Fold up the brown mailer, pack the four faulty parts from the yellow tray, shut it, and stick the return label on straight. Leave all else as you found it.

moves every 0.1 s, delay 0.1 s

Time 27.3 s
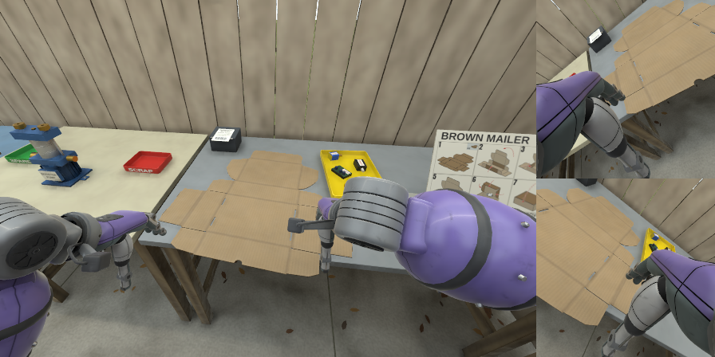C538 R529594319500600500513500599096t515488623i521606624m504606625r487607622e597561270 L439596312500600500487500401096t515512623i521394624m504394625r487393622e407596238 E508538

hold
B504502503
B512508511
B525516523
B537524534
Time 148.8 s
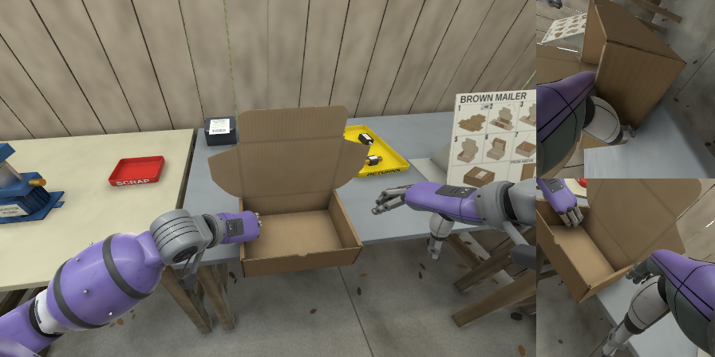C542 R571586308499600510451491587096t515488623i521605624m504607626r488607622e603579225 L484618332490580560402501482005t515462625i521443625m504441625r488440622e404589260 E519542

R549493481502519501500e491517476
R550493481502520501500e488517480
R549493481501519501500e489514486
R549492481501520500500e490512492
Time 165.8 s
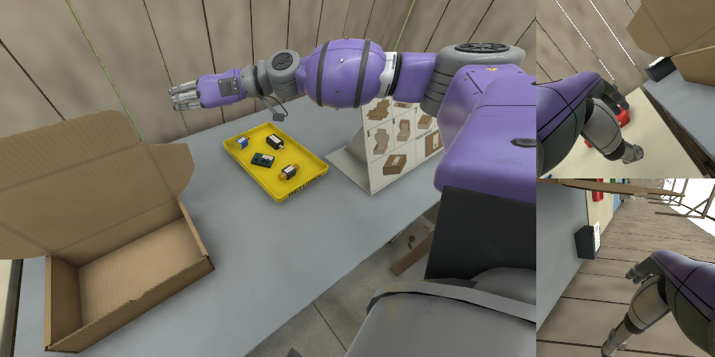C548 R461566377440542568421480442096t515488623i521605624m504607626r488607622e575535330 L384606232473582551539557428060t515491624i522416626m504416625r487415622e451576132 E454548

R502488520495526507500e497495502
R502493516489527504500e493495504
R506501512483526501500
R511511509477528500500
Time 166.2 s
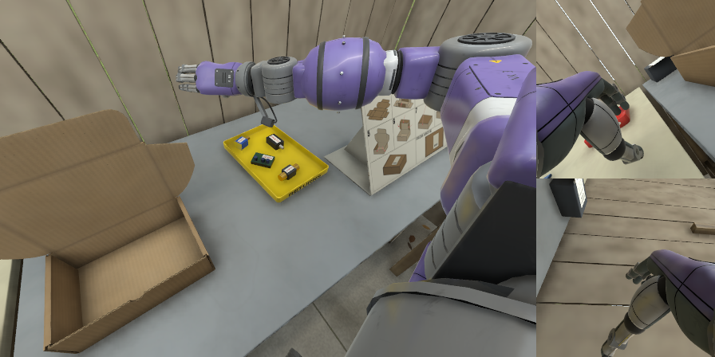C548 R463564385466550580407469479096t515488623i521605624m504607626r488607622e573532331 L384606232473582551539557428060t515491624i522416626m504416625r487415622e451576132 E454548

R516520507472530501500
R520525506469533504500
R521525504468536509500
R521525503469539511500
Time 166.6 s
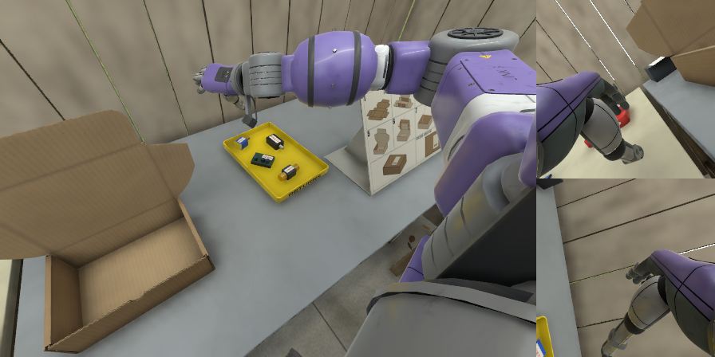C548 R472574386495580560413467537096t515488623i521605624m504607626r488607622e569533333 L384606232473582551539557428060t515491624i522416626m504416625r487415622e451576132 E454548

R520522501473538512500e490501504
R519519500478537511500e490500504
R518517498481535510500e492502503
R517515495484532509500e491503503
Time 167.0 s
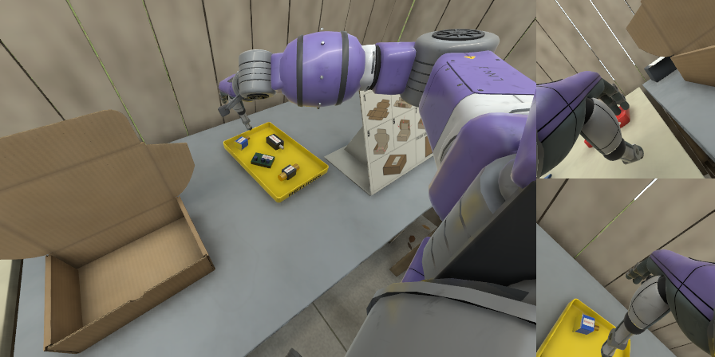C548 R480583385504596529451476584096t515488623i521605624m504607626r488607622e565533335 L384606232473582551539557428060t515491624i522416626m504416625r487415622e451576132 E454548

R517513495486531508500
R515511494489529506500
R513510493491527505500
R513509493492525504500
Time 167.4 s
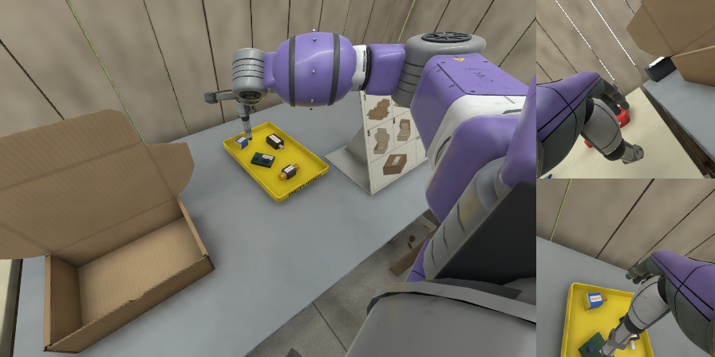C548 R487588382502599511492490599096t515488623i521605624m504607626r488607622e562535335 L384606232473582551539557428060t515491624i522416626m504416625r487415622e451576132 E454548

R512507493494522503500
R511505494495519502500
R509504494496516501500
R507503495497513501500
